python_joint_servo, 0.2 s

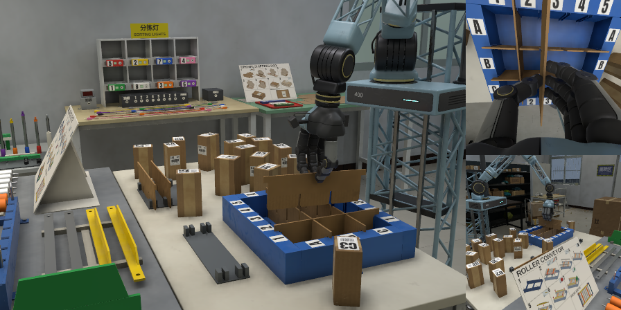R joints -37 41 -20 106 11 36 120, 665 209 191, 2 -11 -99, -30 -95 10, 0, tips 0 -11 175, 30 10 178, 0 10 178, -30 10 178. Torso joints 586. Camera 1575 1032 548, -59 -77 -25, -79 61 -2
arm.servo_j([-0.644, 0.721, -0.346, 1.852, 0.193, 0.634, 2.095])
arm.gripper.move(0.000)
arm.move_thumb(0.000, -0.011, 0.175)
arm.move_index(0.030, 0.010, 0.178)
arm.move_middle(0.000, 0.010, 0.178)
arm.move_ring(-0.030, 0.010, 0.178)
torso.move(0.586)

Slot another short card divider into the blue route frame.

arm.servo_j([-0.644, 0.722, -0.345, 1.855, 0.195, 0.625, 2.094])
arm.move_thumb(0.000, 0.011, 0.164)
arm.move_index(0.030, -0.001, 0.173)
arm.move_middle(0.000, -0.002, 0.173)
arm.move_ring(-0.030, -0.001, 0.173)
